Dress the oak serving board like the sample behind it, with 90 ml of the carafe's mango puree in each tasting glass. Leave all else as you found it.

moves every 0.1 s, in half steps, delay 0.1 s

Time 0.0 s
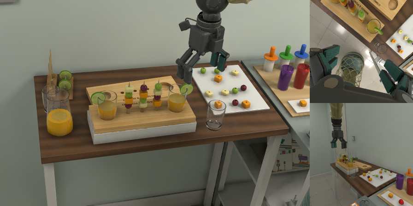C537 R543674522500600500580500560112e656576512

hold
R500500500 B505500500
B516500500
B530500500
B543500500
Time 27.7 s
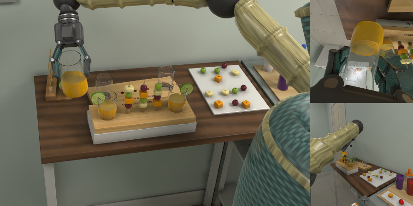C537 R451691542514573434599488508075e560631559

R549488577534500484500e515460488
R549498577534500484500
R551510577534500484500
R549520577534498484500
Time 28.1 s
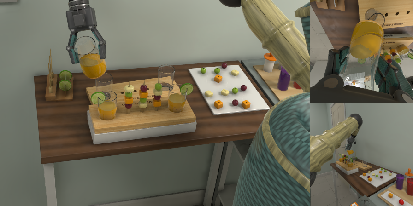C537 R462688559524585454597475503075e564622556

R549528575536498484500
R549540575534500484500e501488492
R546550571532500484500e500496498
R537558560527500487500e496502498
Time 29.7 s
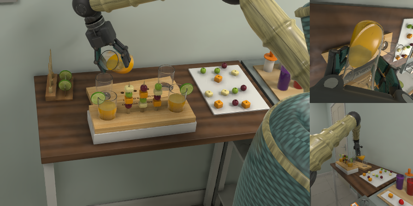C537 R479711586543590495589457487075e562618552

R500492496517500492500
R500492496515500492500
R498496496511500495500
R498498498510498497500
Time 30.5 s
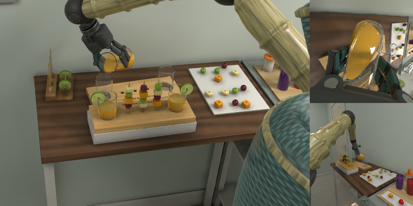C537 R479710585550586511586453479075e556616543

R500494498506500497500
R500496500507500495500
R500496498507500495500e493502495
R498496496508500497500
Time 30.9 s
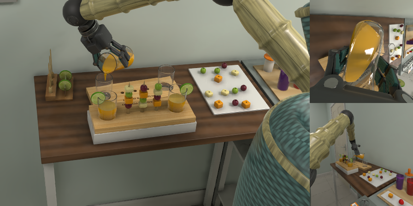C537 R479709585552584515585452477075e555615540

R500496498506500497500
R500496498506500497500
R500496498508500497500
R500496498508500497500
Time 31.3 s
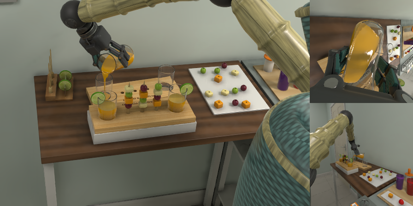C537 R479709585554582518584451475075e554615539

R500494498508500497500
R498496498506500497500
hold
R500498498
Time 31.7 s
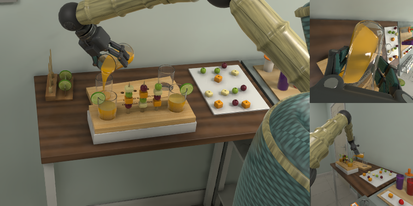C537 R479709585555580522583451472075e552615537

hold
hold
hold
hold
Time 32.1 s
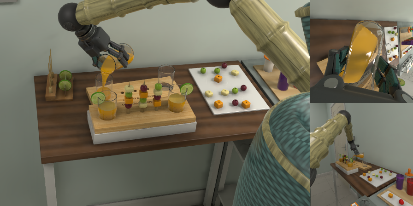C537 R479709584555580522583451472075e552615536

hold
hold
hold
hold
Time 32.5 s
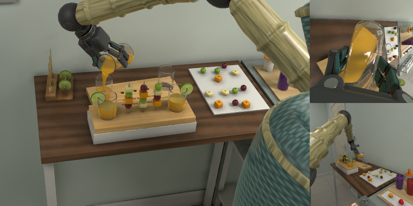C537 R479709584555580522583451472075e552615537

hold
hold
hold
hold
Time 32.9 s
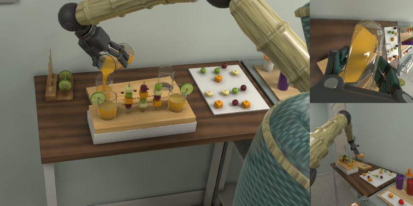C537 R479709584555580522583451472075e552615537

hold
hold
hold
hold
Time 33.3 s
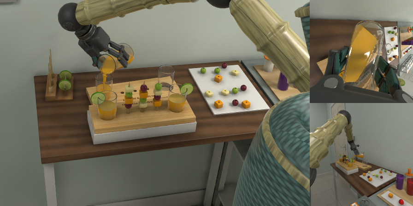C537 R479709584555580522583451472075e552615537

hold
hold
hold
hold
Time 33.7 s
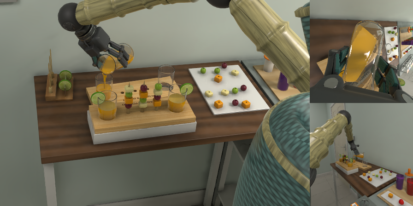C537 R479709584555580522583451472075e552615536

hold
hold
hold
hold
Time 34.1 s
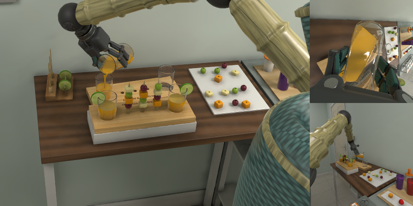C537 R479709584555580522583451472075e552615536

hold
hold
hold
hold
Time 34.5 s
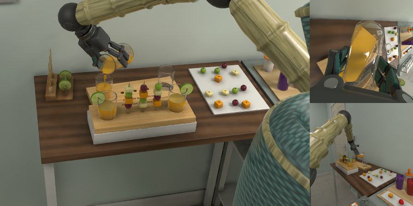C537 R479709584555580522583451472075e552615536

hold
hold
hold
hold
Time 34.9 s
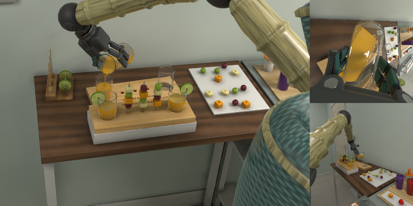C537 R479709584555580522583451472075e552615536

hold
hold
hold
hold
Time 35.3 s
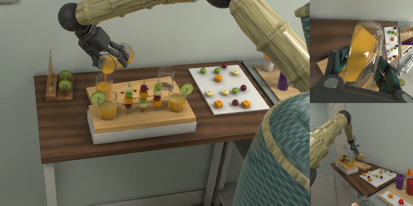C537 R479709584555580522583451472075e552615536

hold
R500500502492500503500
R502502504483500508500
R505504506479500510500
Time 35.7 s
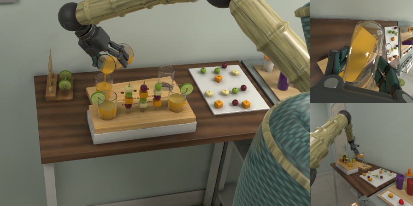C537 R479709584555581520583451474075e552615538

R502504504477500511500
R500504502479500510500
R500502504485500508500
R502498502492500503500
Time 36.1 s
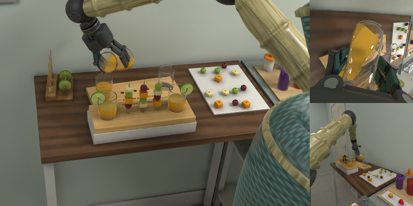C537 R479710585548588506587454482075e558616546

hold
R500498498500500500500
hold
R500498500
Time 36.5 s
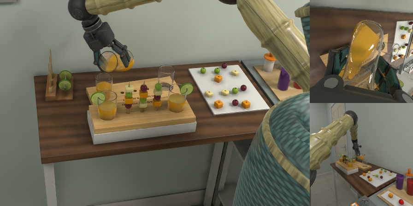C537 R479710586546589503588455484075e559617548

hold
hold
hold
hold
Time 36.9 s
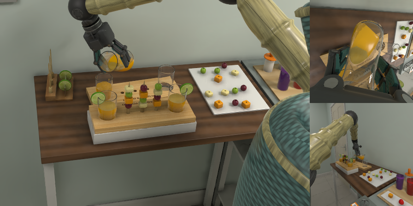C537 R479710586546589502588455484075e559617548

hold
hold
hold
hold
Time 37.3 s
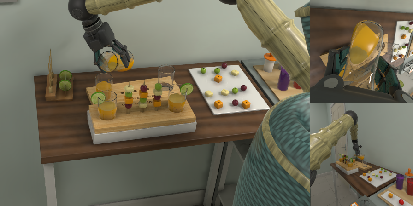C537 R479710586546589502588455484075e559617548

hold
hold
R500492500
R502484500
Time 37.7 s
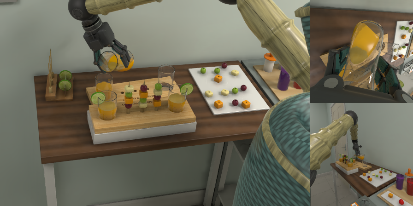C537 R479710586546589502588455484075e559617548

R506478501
R515476504
R534478512e532476512
R555484520e546470519
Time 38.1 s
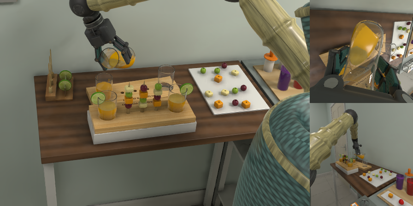C537 R481707586546589502588455484075e561614547

R573488526e557462520
R584488531e565460519
R588488532e569460518
R592490534502500498500e569462518
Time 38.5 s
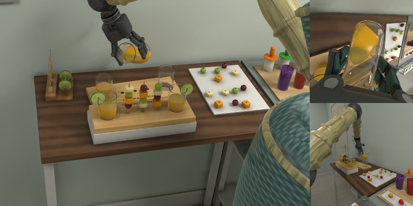C537 R496704592546589503588455484075e574606552

R592488534e568464516
R590490532e568468514
R584494531e564474513
R578502527502500498500e556480514
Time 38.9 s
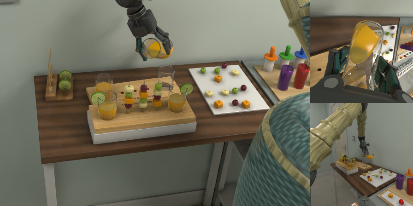C537 R516702600546589503588455484075e590598556

R561514523
R542524515
R521528508
R508526503
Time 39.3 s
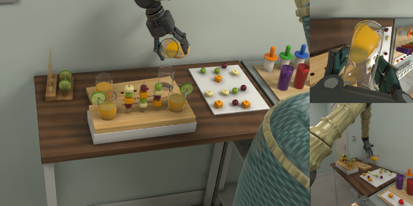C537 R530706605547588503587454484075e599596559

R502518500
R500510498
hold
hold
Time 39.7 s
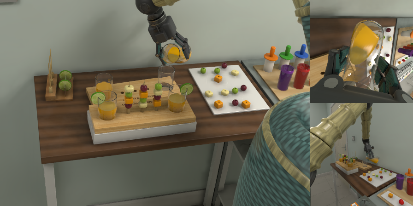C537 R531710605547588504587454483075e598597560

hold
hold
hold
hold
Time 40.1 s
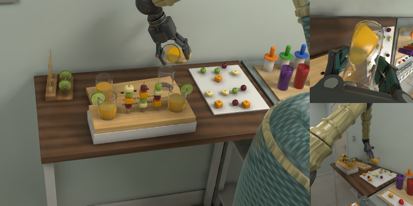C537 R531710605547588504587454483075e598597560

R498496498
hold
hold
R500498500
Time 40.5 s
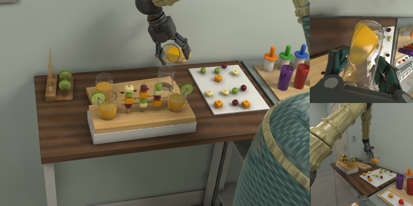C537 R531710605547588504587454483075e598597560

R500498500502500500500
R502496498508500497500
R504494496511500495500
R501492494515500492500e483490478
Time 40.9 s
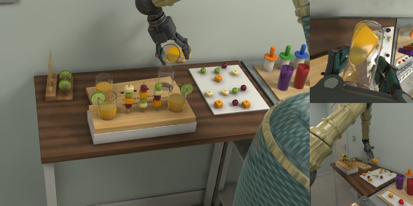C537 R531710605548588505587454482075e597597559

R498492496517500492500e477490474
R498494498517500492500
R498492496515500494500
R497494494513500494500
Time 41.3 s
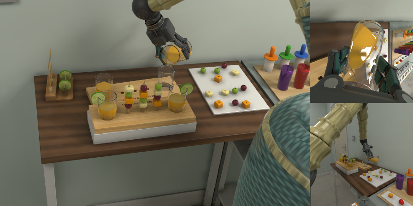C537 R531709605552584515584452477075e593594554

R500496496510500497500
R500496498508500497500
R498496498506500497500
R498496498506500495500
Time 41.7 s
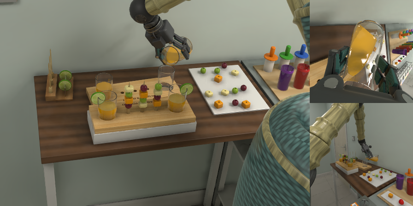C537 R531709604555581522583451473075e589593549

R498494498507500495500
R500494498508500497500
R500494496508500497500
R500496496508500497500
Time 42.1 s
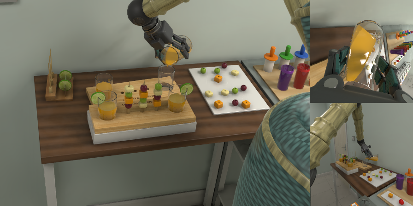C537 R531708604557578525582450471075e586592547

R498496498508500497500
R498494498508500497500
R500494498508500497500
R500496496506500497500
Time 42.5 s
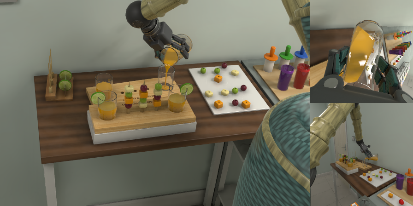C537 R531707603558576529581450468075e584591544

R498496496506500495500
R498496498507500495500
R500496498508500497500
R500496496508500497500
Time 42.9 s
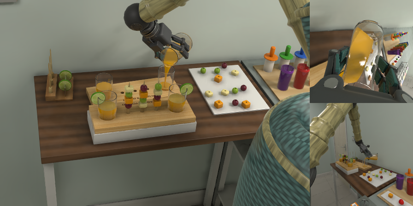C537 R531707603560573533579450466075e581591541

R500496498506500497500e493500495
R500496498504500498500
R500498500
hold
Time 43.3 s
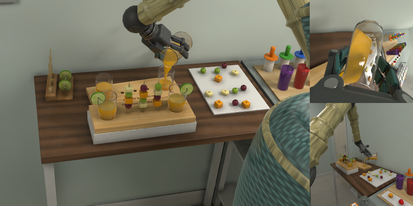C537 R531706603562570536578450464075e579591539

hold
hold
hold
hold
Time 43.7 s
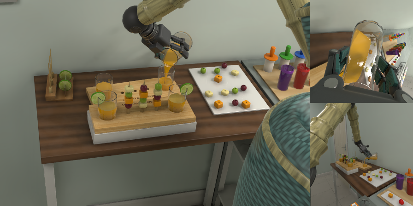C537 R531706603562570536578450464075e579591539

hold
hold
hold
hold
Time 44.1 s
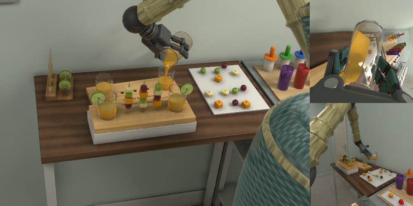C537 R531706603562570536578450464075e579591539

hold
hold
hold
hold
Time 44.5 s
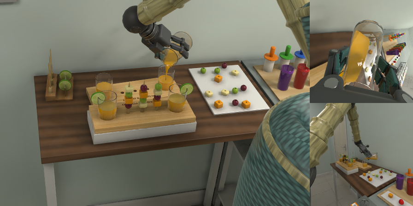C537 R531706603562570536578450464075e579591539

hold
hold
hold
hold
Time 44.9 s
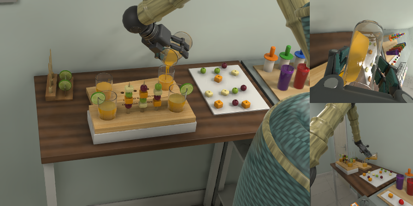C537 R531706603562570536578450464075e579591539

hold
hold
hold
hold
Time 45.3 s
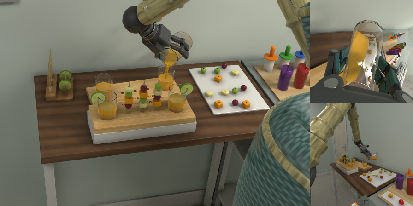C537 R531706603562570536578450464075e579591539

hold
R500502500493500505500
R502506502483500508500
R505508506477500511500
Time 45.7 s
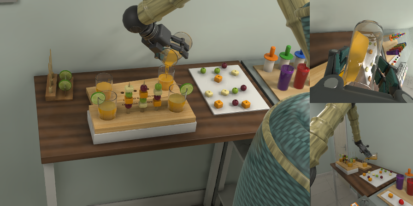C537 R530707603561572534579450465075e580591540

R503508506477500511500
R501504506479500510500
R502502504483500508500e534510536
hold
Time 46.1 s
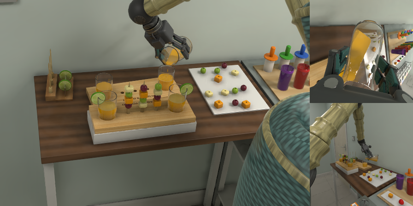C537 R531709604555581521583451474075e589593549

R500500500
R498498498500500500500
R498498498
hold
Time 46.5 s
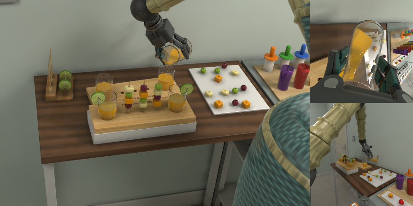C537 R531709604553583518584451476075e591593552

hold
hold
hold
hold
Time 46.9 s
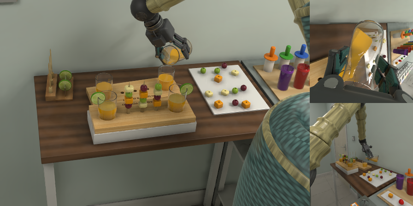C537 R531709604553583518584451476075e591594552

hold
hold
hold
hold
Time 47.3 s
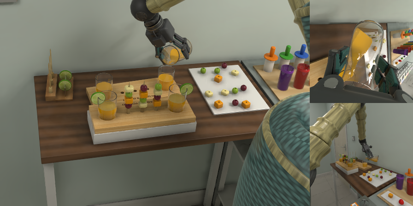C537 R531709604553583518584451476075e591593552

hold
hold
hold
hold
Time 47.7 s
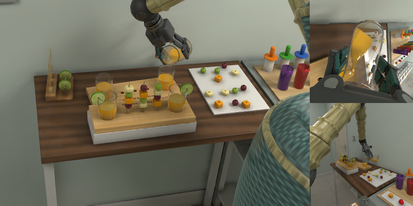C537 R531709604553583518584451476075e591593552

hold
hold
hold
R500498500496500502500
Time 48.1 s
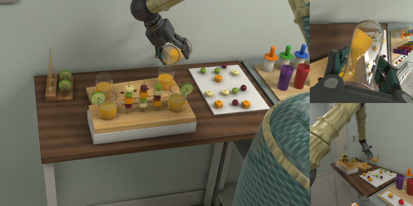C537 R531709604553583518584451476075e591593552

R502496500489500505500
R502494502481500508500
R502492504475500511500
R502486504471502513500e554522548
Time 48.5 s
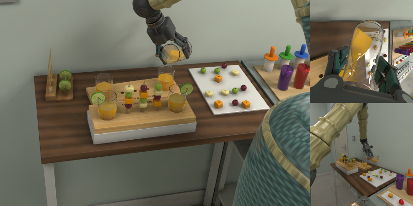C537 R531708605550586511586453480075e595595556

R502474504471502513500
R500456502477500511500
R496436496485500508500
R486418487490500503500e519484492
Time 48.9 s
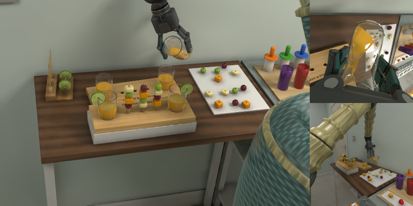C537 R532703606541591492590458489075e606598564

R480406482494500503500e510480483
R469404473494500503500e499478478
R457408463490500503500
R444416454487500506500
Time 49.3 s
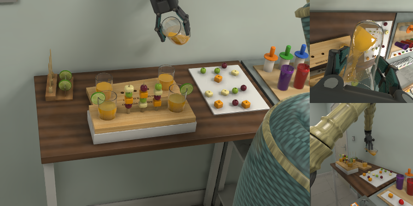C537 R528683602539591486591460491075e609594560

R438430449485500506500
R431442441483500508500e469506491
R426452436481500508500e466512498
R424460434481500508500e459514497
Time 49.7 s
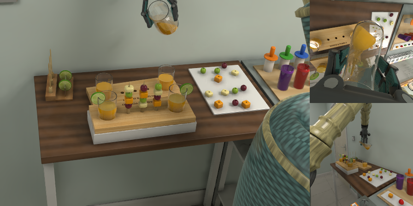C537 R514667590534591476593464496075e603592557

R420468431481502508500e455516495
R417474429479502510500e453520493
R417478429479500510500e451524494
R417484429479500510500
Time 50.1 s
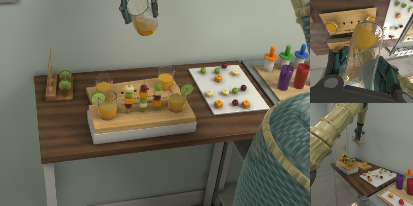C537 R497659575528588463595470501075e593596555

R417488429479500510500
R415498429477502511500
R417508429477502511500e448542504
R420522431477500511500
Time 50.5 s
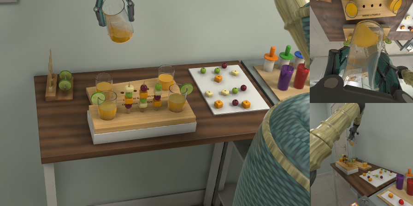C537 R478656559522583449597478505075e581602553

R420532433475500511500
R422544434475502511500
R428556438477502511500
R435568445479502510500
